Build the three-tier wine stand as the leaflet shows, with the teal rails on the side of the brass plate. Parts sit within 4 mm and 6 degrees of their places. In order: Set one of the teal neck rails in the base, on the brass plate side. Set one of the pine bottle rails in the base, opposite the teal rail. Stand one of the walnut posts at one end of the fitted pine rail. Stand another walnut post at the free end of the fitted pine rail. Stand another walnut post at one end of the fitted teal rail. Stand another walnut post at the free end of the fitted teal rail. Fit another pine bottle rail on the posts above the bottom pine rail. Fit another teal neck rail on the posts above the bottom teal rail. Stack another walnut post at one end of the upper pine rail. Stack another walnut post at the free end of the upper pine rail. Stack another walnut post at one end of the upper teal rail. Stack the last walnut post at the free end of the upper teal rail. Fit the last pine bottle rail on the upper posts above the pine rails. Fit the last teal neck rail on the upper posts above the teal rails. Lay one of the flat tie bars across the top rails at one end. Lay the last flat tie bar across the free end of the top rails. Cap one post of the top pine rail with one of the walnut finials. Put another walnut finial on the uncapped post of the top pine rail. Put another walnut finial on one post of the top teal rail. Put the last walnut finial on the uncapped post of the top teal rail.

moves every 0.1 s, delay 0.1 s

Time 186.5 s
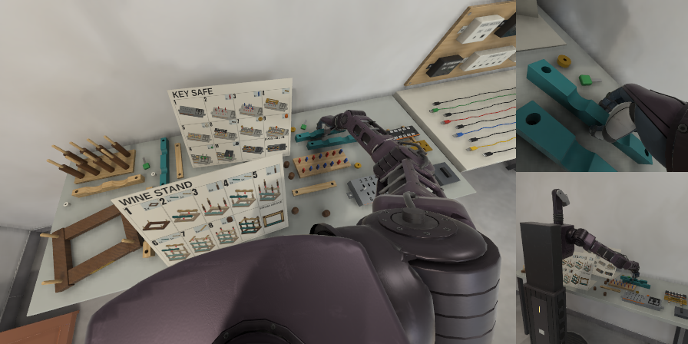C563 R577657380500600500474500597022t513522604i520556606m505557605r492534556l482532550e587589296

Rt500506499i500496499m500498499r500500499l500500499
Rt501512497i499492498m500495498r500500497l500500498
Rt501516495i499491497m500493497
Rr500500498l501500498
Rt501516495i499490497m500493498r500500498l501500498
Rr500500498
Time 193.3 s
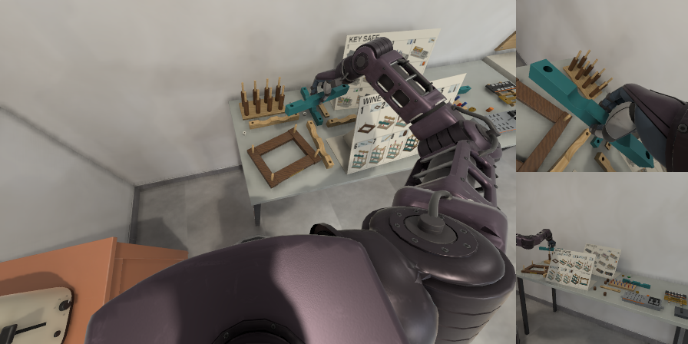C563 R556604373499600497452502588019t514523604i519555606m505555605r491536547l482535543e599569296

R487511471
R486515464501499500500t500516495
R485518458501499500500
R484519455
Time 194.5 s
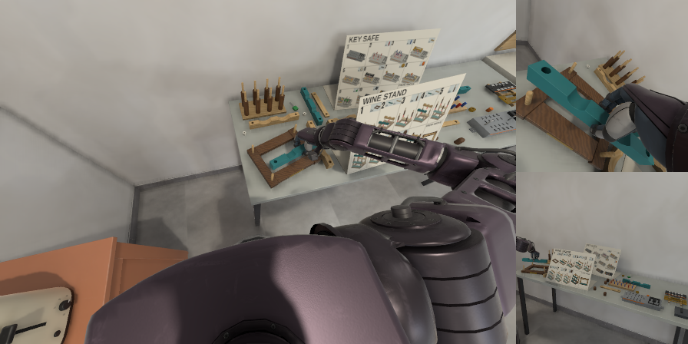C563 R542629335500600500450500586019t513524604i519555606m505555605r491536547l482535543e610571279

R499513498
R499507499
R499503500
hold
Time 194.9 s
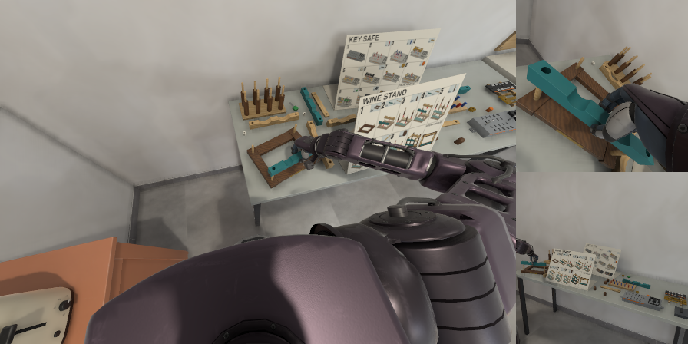C563 R541635333500600500450500586019t513524604i519555606m505555605r491536547l482535543e609574279

hold
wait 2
R499503499501499501500
R499506499501499502500
R499509499
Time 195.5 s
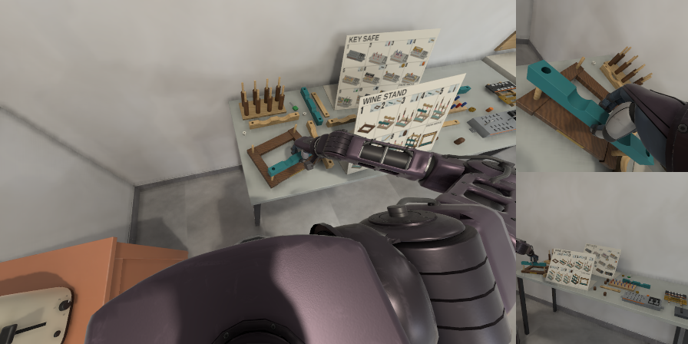C563 R541636333499600500449500586019t513524604i519555606m505555605r491536547l482535543e609575279

R499509499
R499507499
R499505500
R499503500
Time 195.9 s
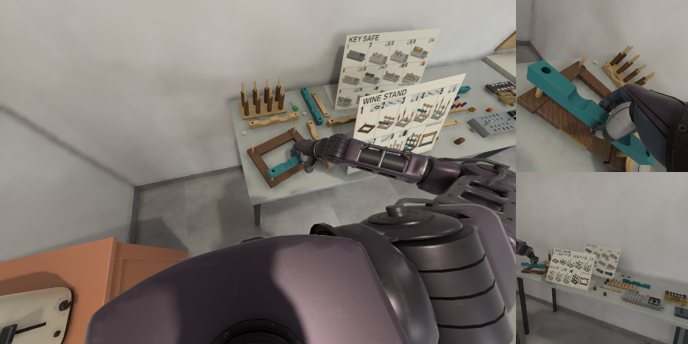C563 R541639333498600501449499586019t513524604i519555606m505555605r491536547l482535543e608576278

hold
hold
hold
R499504499
R499509499
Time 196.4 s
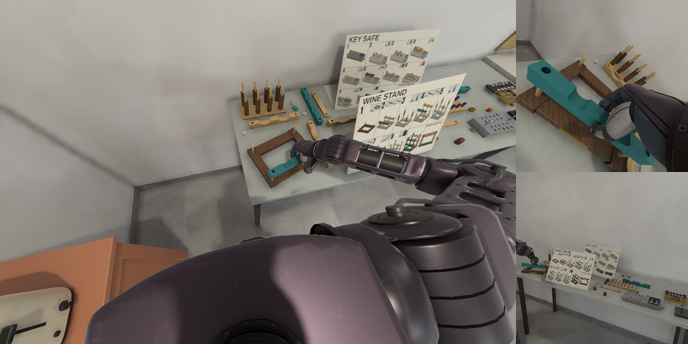C563 R541640333498600501449499586019t513524604i519555606m505555605r491536547l482535543e608577278

R499513499
R499513500
R499513500
R499512500
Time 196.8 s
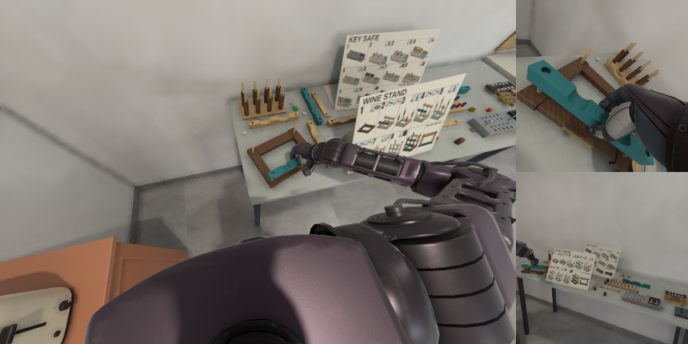C563 R541645333498600500449499586019t513524604i519555606m505555605r491536547l482535543e607579278

R499512499
R499512499
R499509499
R499505500t501512497i500493498m500495498
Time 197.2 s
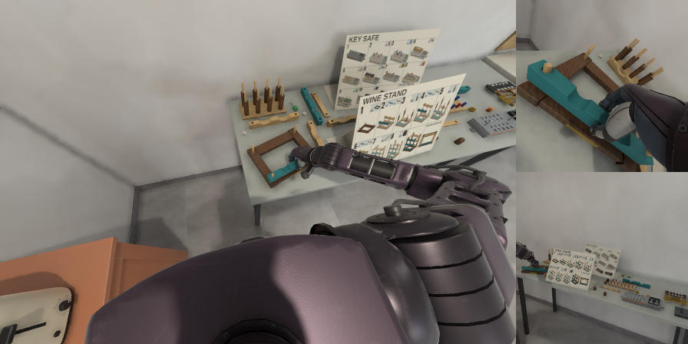C563 R541650333498600500449499586019t513524604i519555606m505555605r491536547l482535543e606582277

Rt500504499i500498499m500498499
Rt500499500i500501500m500501500
Rt500497500i499503500m500503500
Rt500495500i499505500m500505500
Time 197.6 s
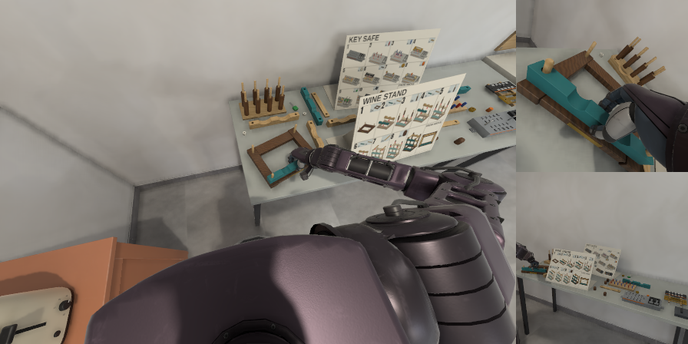C563 R541651333498600500449499586022t513522604i520556606m505557605r491536547l482535543e606583277

R500500500t500492500i500509500m500508500r500500503l501498502
Rt500494500i501506500m500506500r500499503l500499502
Rr500499506l500499504
hold
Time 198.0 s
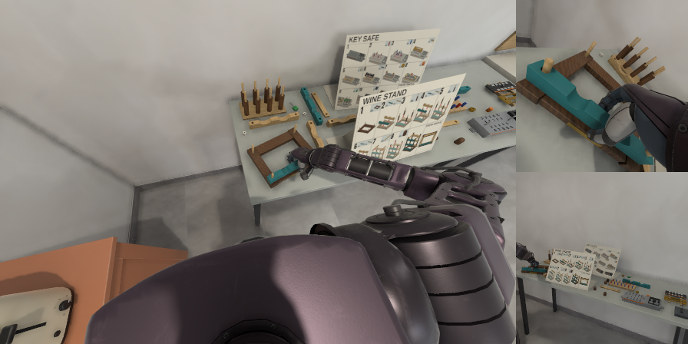C563 R541651333498600501449499586037t513515604i520564606m505564605r491535550l482534545e606583277

hold
Rr500500502l500500501
Rl500500501
Rl500500501
hold
Rr500499501l501500501
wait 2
R499493499l500499501
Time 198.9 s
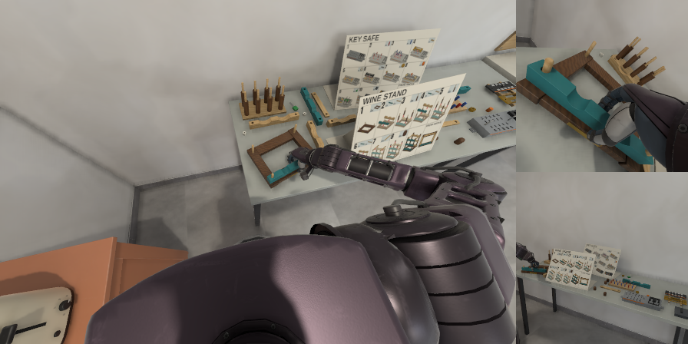C563 R541651333498600501449499586038t513514604i520564606m505565605r491533556l482534549e606583277

R498485500
R496473505499501501500
R494465512497503502500
R490460524494506503500
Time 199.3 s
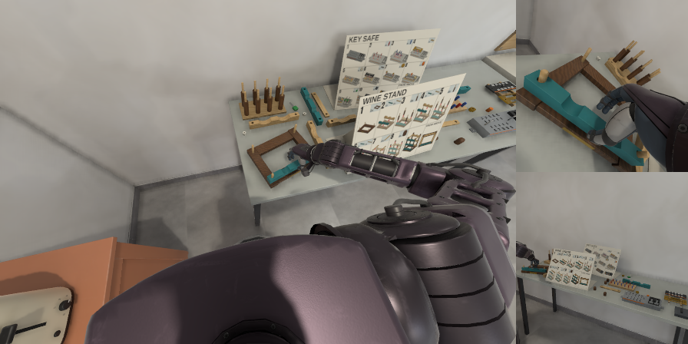C563 R541644334497600500450499586038t513514604i520564606m505565605r491533556l482533550e606581278

R486459534491508504500
R484461542489511505500
R485463545487513505500e475501536
R488468545487514504500
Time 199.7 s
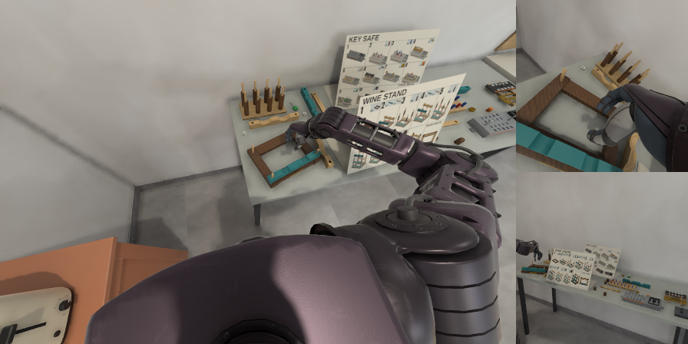C563 R536629347491599488460507592038t513514604i520564606m505565605r491533556l482533550e602579287

R493472544487515503500
R499480540488516502500
R504485537488517501500e476487529
R510491533489518499500e481482525
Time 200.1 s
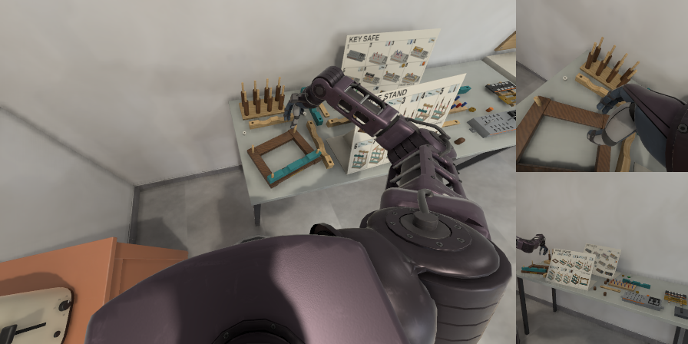C563 R534619363483595473479523595038t513514604i520564606m505565605r491533556l482533550e591579300

R515495529491518497500e484481521
R519499524492519496500e486484517
R521502521493519495500e488485514
R523505516494519494500e491486511
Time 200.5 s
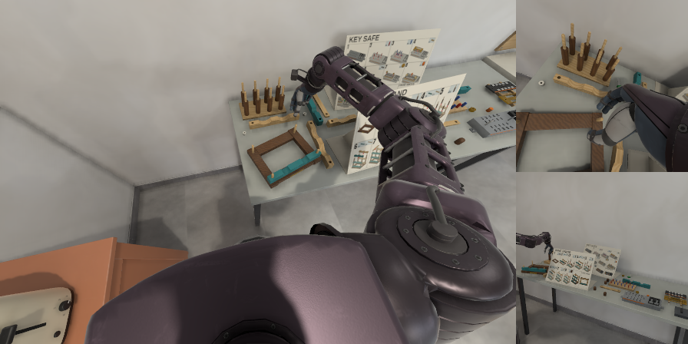C563 R539618374478591466503536593038t513514604i520564606m505565605r491533556l482533550e584572308

R524508513495519493500e492489508
R524509509497519493500e495491506
R524511506498519492500e497492504
R523511502499519492500e500494502
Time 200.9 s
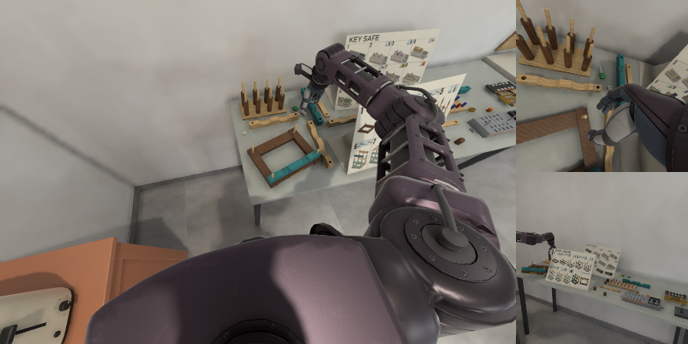C563 R549621379477591465529541587038t513514604i520564606m505565605r491533556l482533550e581568312

R522512499499520491500e500494502
R521513497500520492500e502494500
R520513494501520492500e503496500
R518513491502519492500e505496498
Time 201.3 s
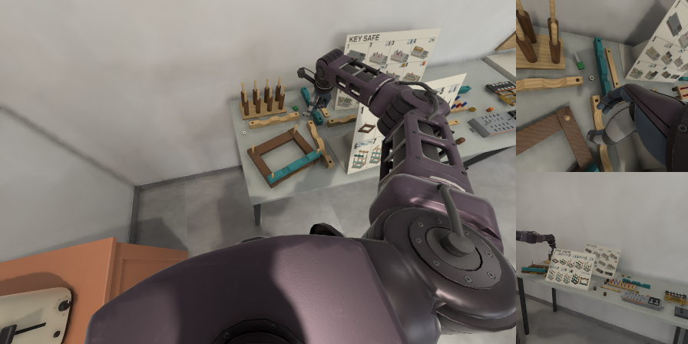C563 R557626380478593470554537575038t513514604i520564606m505565605r491533556l482533550e581565313

R516513489502519492500e505496498
R515513488503519492500e505495498
R514513486504519493500e505497499
R514513485504519494500e506497497
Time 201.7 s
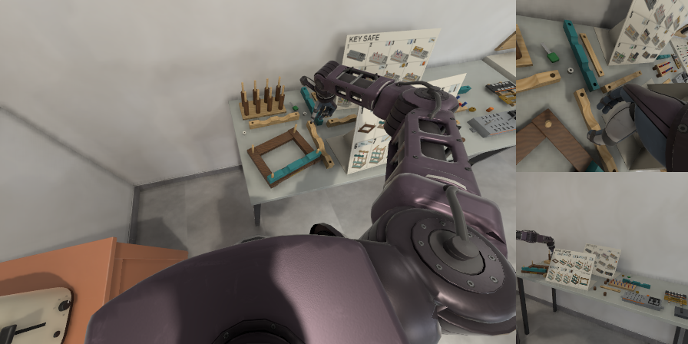C563 R564632376482596478575528560038t513514604i520564606m505565605r491533556l482533550e582564312

R513514484504520494500e505497496
R512515482505520494500e504498498
R510515482505519494500e503498498
R509514482505517495500e503498498
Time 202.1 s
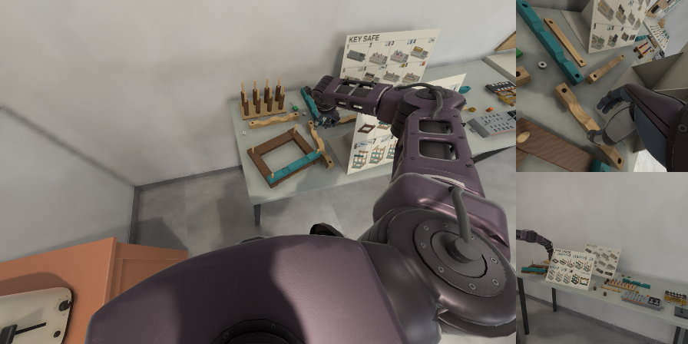C563 R569638370485598489590518539038t513514604i520564606m505565605r491533556l482533550e584563311

R508513485505515496500e500498501
R505514489503510498500e498499501
R502515493502506499500e494500504
R500511496
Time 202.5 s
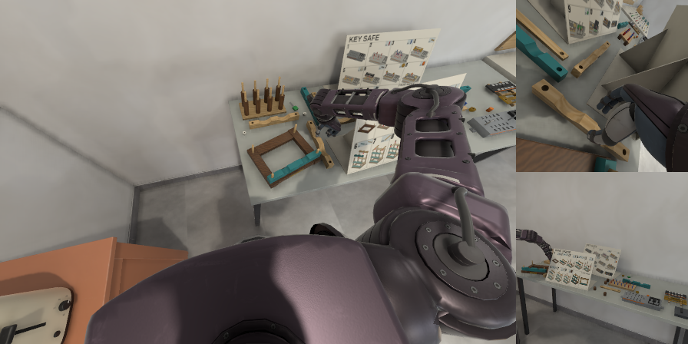C563 R572644366488599497596513524038t513514604i520564606m505565605r491533556l482533550e585562311

R499507498
hold
hold
hold
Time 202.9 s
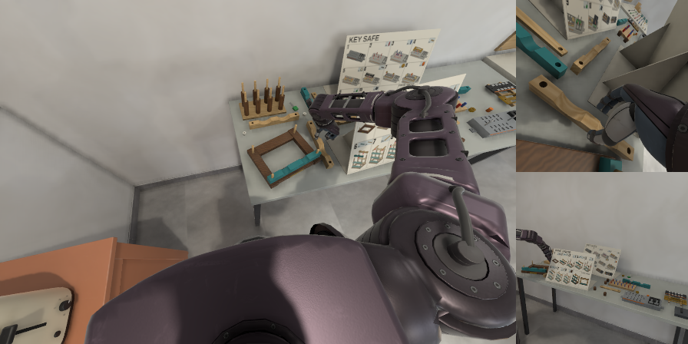C563 R572647365488599497597512523038t513514604i520564606m505565605r491533556l482533550e583563312

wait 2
R500502499
R500507499
R500516499
R500522499t500501500i500499500
R499520499t500506499i500496499m500498500r500500499l501500499
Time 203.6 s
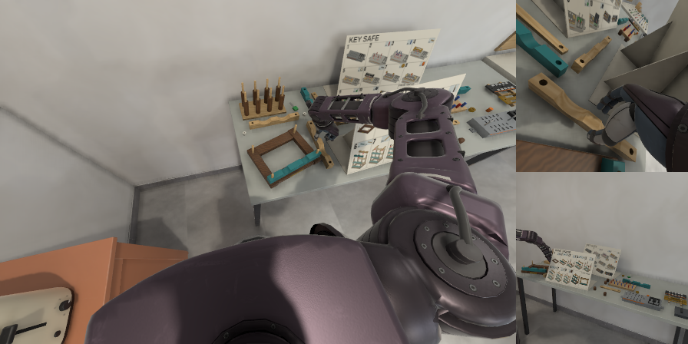C563 R572650365488599497597512523038t513514604i520564606m505565605r491533556l482533550e582565312

R499513499t500503500i500497499m500497500r500501500l501500500
R499507499500500500500t500504500i500497500m500498500
R499505499i500497500m500496500
R499504499t500503500i500496500m500496500
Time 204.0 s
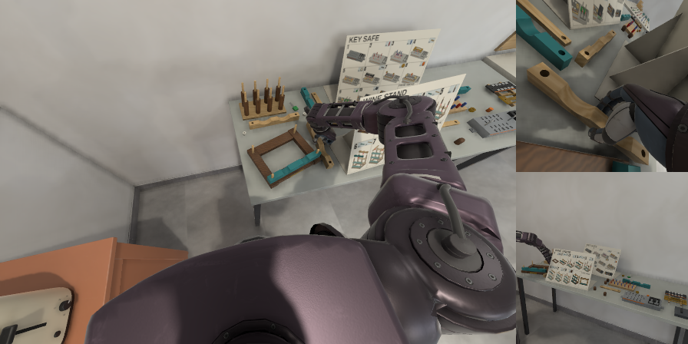C563 R572656365488599497597512523031t513518604i520561605m505562605r491534556l482533550e580569312

Rt500503500i500496500m500496500
Rt500504500i500496500m500496500
Ri500496500m500496500
Rt500501500i500501500m500496500
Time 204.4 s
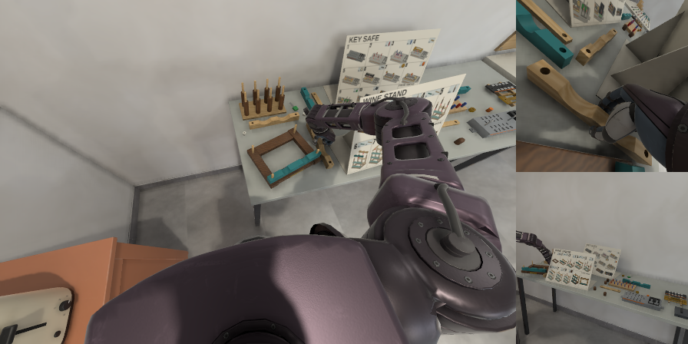C563 R572657365488599497597513523023t513521604i520557605m505558605r491534556l482533550e579569312

Rt500502500i500499500m500499500
Rt501509498i499496499m500498499r500500498l500500499
Rt501516495i499493498m499495497l500500498
Rt501516495i499492498m499493497r500500497
Rt501516496i499492498m500492498l501500498
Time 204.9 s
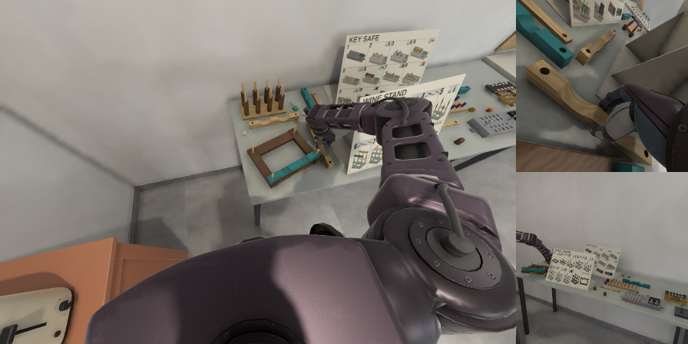C563 R572657365488599497597513523020t513523604i520556605m505556605r491534554l482533549e579569312

Rt501515496i499491498m500492498r500500498l501500498
Rr500500498
Rr500500498l500500498
R500496499
R500490499r500500498l500500498
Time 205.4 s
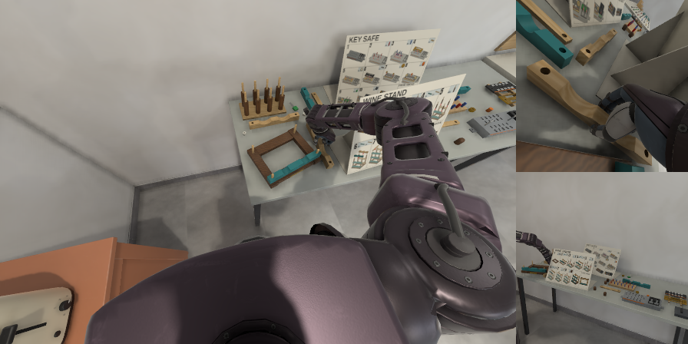C563 R572657365488599497597512523019t513524604i520555605m505556605r492534551l483533546e579569312

R498482501500497500500
R496475502500493500500
R493471504500488500500r500501498l500501499e510480499
R492471505500484500500
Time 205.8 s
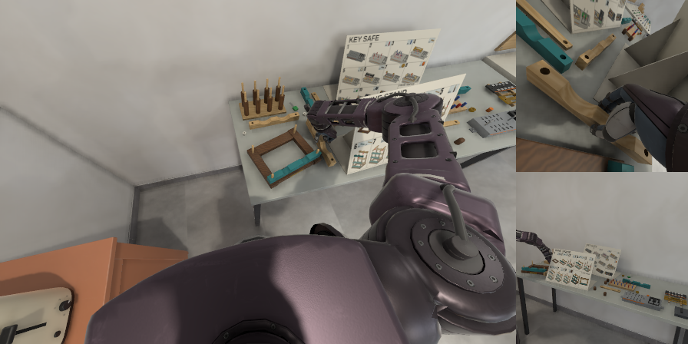C563 R572652366488599496596513526019t513524604i520555605m505556605r492534549l482533544e582566312

R489473506500481500500
R488475506500479500500
R486476506500479500500
R485476505500479500500
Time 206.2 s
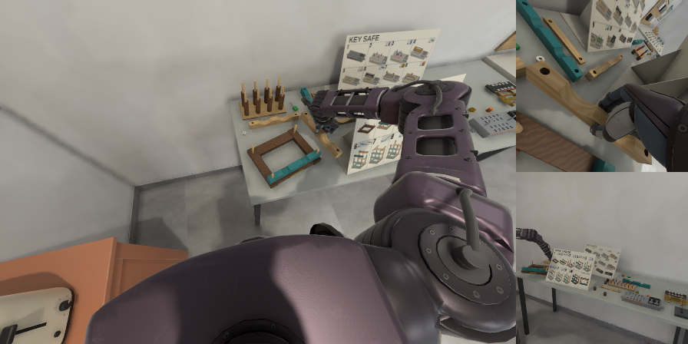C563 R568641368489599494587512548019t512524604i520555605m505556605r492535548l482534543e585559311

R484476504500479500500
R483476504500479500500
R481478503500479500500
R478479502500479500500e501487501
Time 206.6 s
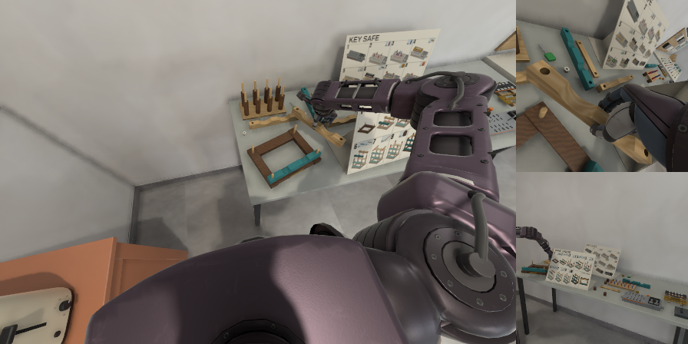C563 R563632370491599491570513570019t512524604i520555605m505556605r492535548l482534543e588555310

R475479501500480500500
R471480500500480500500
R469482498500479501500
R467485497500479501500
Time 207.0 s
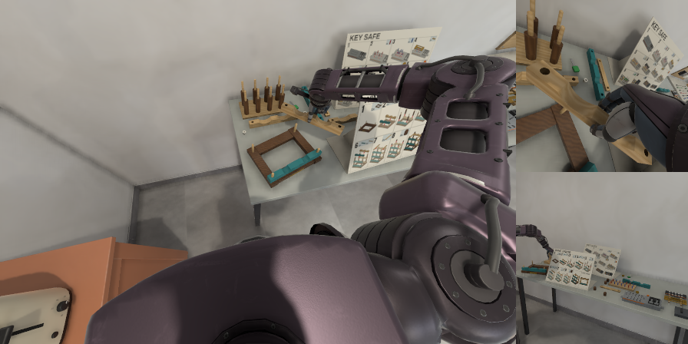C563 R554623371494599489549512587019t512524604i520555605m505556605r492535548l482534543e588549310

R466488496500479500500
R466491495500479500500
R468496494500479500500
R470500494500479500500e494498504
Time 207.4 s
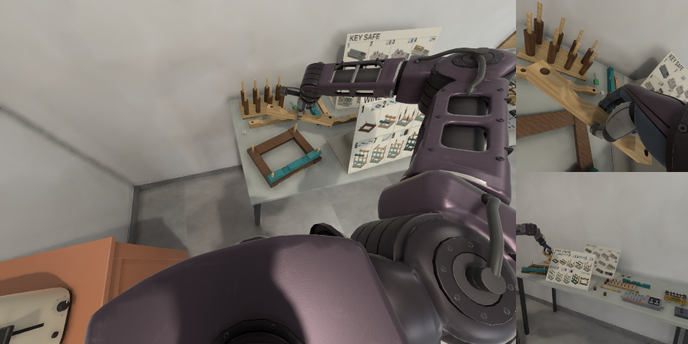C563 R541619370498599488522513597019t512524604i520555605m505556605r492535548l482534543e586547311

R473504494500479500500e492498505
R476507495500479500500
R479510495500480500500
R482511495500480500500
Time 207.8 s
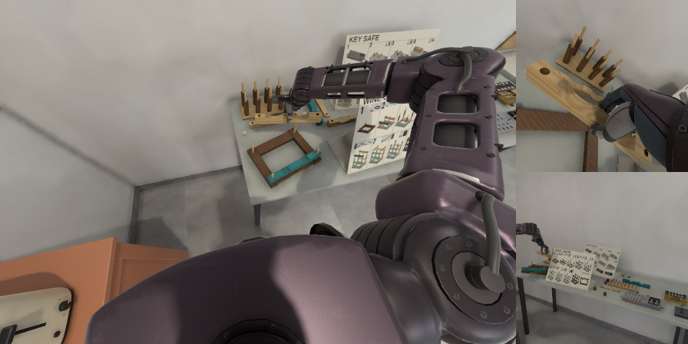C563 R531621368501599487495513599019t512524604i520555605m505556605r492535548l482534543e583548313

R484513495500479500500
R485515495500479500500
R487515496500480501500
R490514497500483501500
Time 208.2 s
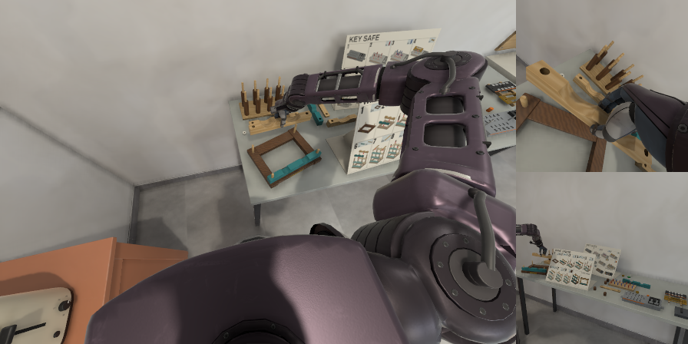C563 R525626366505599488468513594019t512524604i520555605m505556605r492535548l482534543e580550315

R493514497500487500500
R495515498500492500500
R497513498500496500500
R499509499e496503502
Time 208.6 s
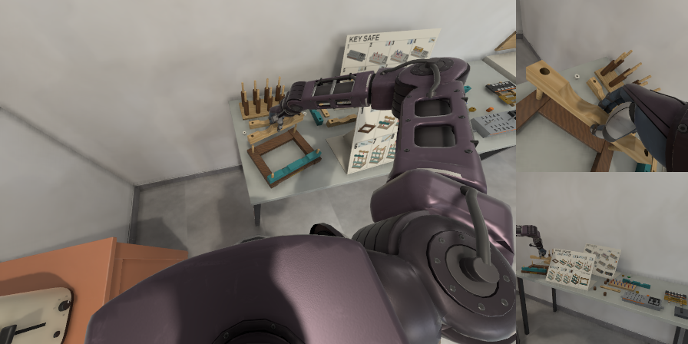C563 R522632366507599489451513586019t512524604i520555605m505556605r492535548l482534543e578553316

R499505498
hold
hold
hold
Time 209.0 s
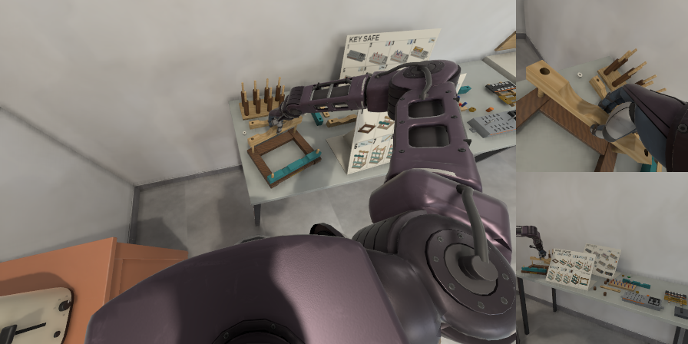C563 R522635365507599489450513586019t512524604i520555605m505556605r492535548l482534543e577554316

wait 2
R500501499503500501500
R500504498505501502500
R500505497504501502500
R500505498
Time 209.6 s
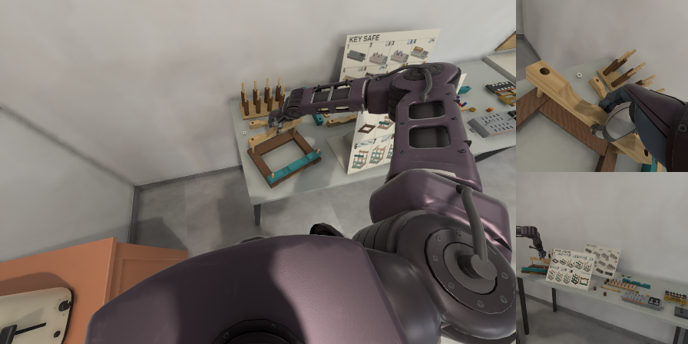C563 R522636366506600492450510586019t512524604i520555605m505556605r492535548l482534543e578555316

R500505499
R499506499
R499505499
R499505499t502515495m500492496r500501499l500501499
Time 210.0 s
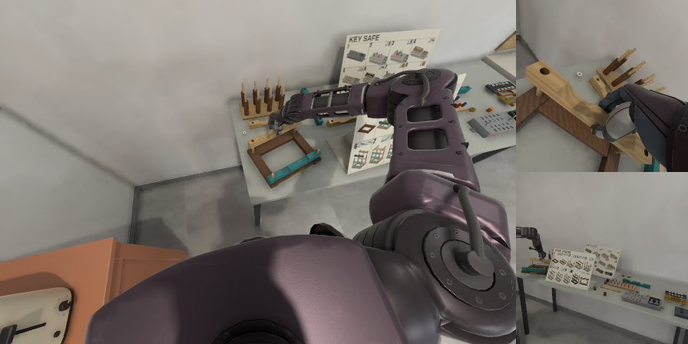C563 R522639365504600493451508586019t512524604i520555605m505556605r492535548l482534543e579557315

hold
hold
hold
R499504499
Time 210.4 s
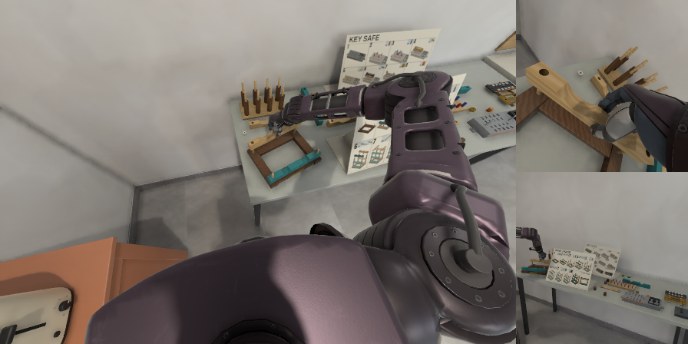C563 R522640365504600493450508586019t513523604i520555605m506555605r492535547l482535543e578558315

R499509499
R500512498
R500512498
R500512499
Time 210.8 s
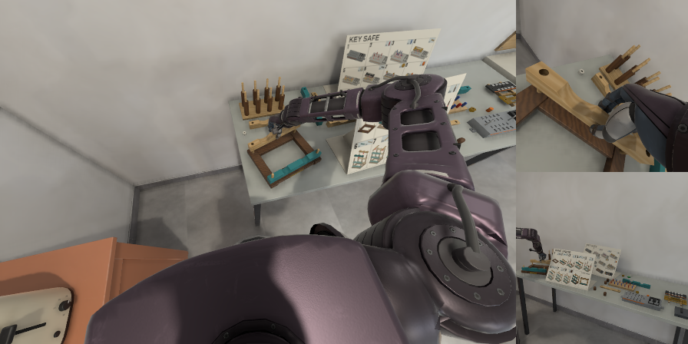C563 R522643365505600493450508586019t513523604i520555605m506555605r492535547l482535543e577560315

R499512499
R499512499
R499512499
R499509499
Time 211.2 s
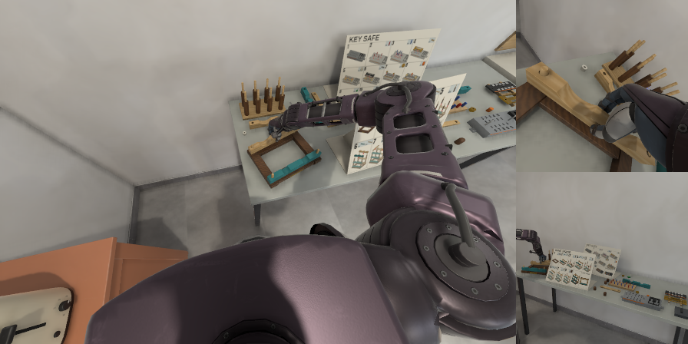C563 R522648365504600493450508586019t513523604i520555605m506555604r492535547l482535543e576563316

R499505499t501512497i499494498m499494498
Rt500504499i500498499m500498499
Rt500499500i500501500m500501500
Rt500497500i500503500m500503500
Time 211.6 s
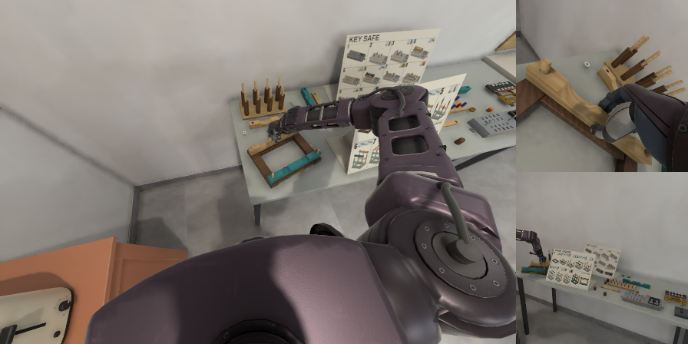C563 R522651365504600493450508586020t513523604i520555605m505556605r492535547l482535543e575565315

R500500499t500495500i500505500m500505500
Rt500492500i500508500m500508500r500500503l500500502
Rt500494500m500505500r500499503l500499503
Ri500503500r500499506l500498505
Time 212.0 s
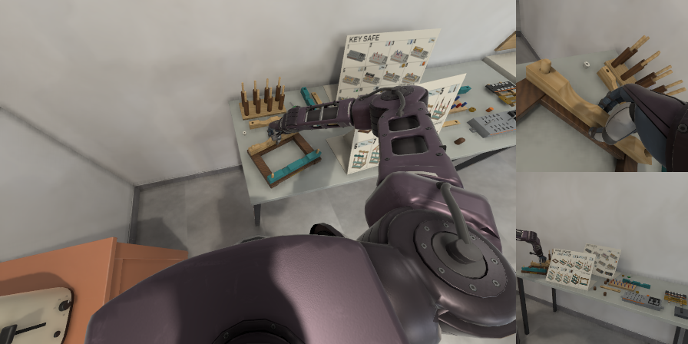C563 R522651365504600493450508586031t513517604i520561605m506561605r492535548l482535543e575565315

R499499499m500501500l500499502
Rr500499504l500500501
Rr500500502l501500501
hold
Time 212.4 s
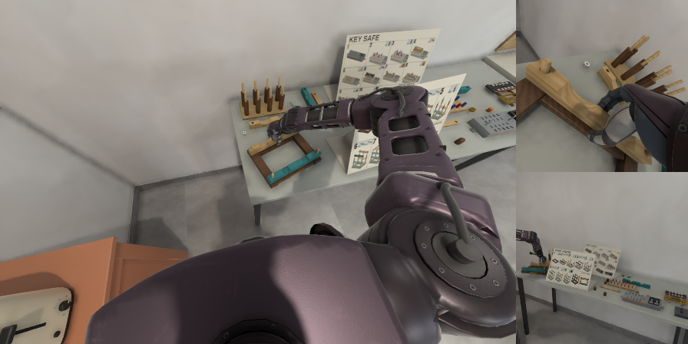C563 R522651365504600493450508586038t512514604i520564605m506564605r492534554l482533547e575565316

Rr500500501
Rl500500501
Rl500500501
Rl500500502
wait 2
R499490499e502491501
R499480499500501500500e506485500
R499466502501505500500e508479500
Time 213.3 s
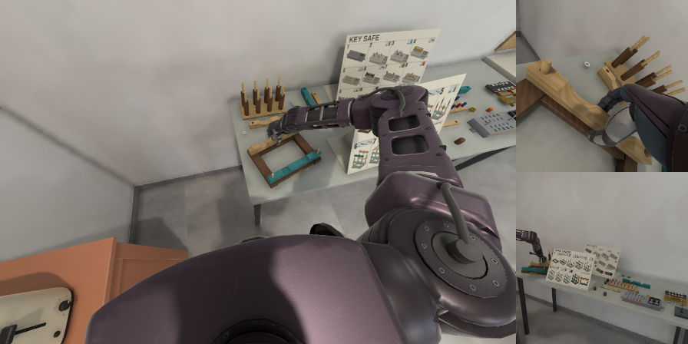C563 R522650365505600493450508586038t512514604i520564605m506565605r492534555l482533550e575565316

R500457504501510500500
R500448508502515501500
R500445510502518501500
R500447510502518501500
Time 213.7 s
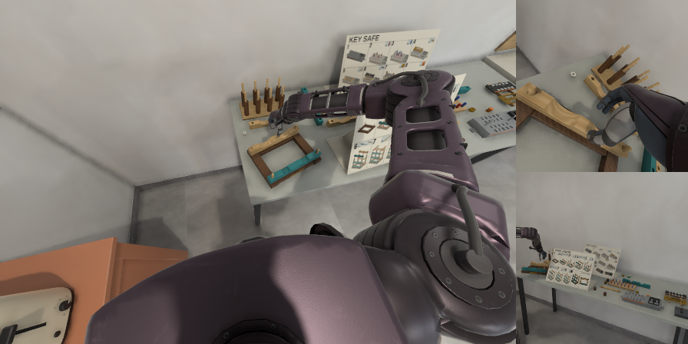C563 R522635367503600494461507592038t512514604i520564605m506565605r492534555l482533550e579557315

R500453509502517500500e501477501
R500463507501513500500
R499473505501509500500
R499485502500505500500
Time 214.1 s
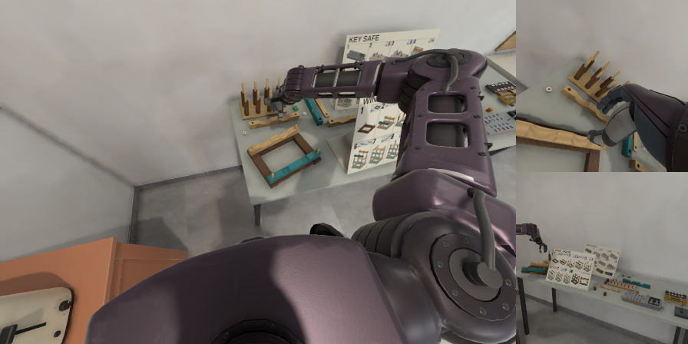C563 R522617371501600496482504598038t512514604i520564605m506565605r492534555l482533550e580548315

hold
hold
hold
hold
B500497503
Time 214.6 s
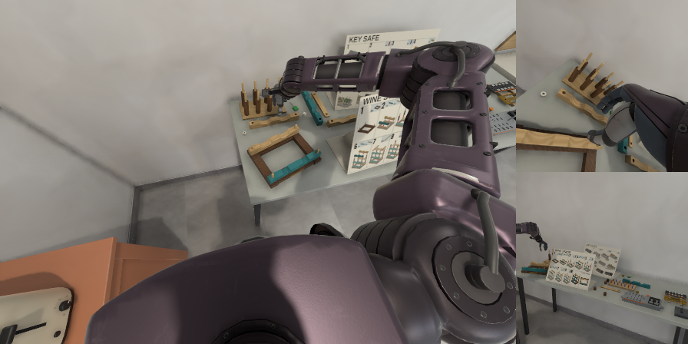C563 R522613372501600496486504599038t512514604i520564605m506565605r492534555l482533550e580547315

B500491508
B501483514
B502476520
B502469526
